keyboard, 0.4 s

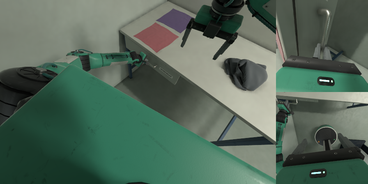R 222 298 323, 0 100 0, 85 0 -52, 110. L 69 768 689, 51 71 49, -51 70 -50, 12. Base. Head 32 63. Camera 1474, 0 89 45, 100 0 0

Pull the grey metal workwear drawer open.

L> a19 s19 x12
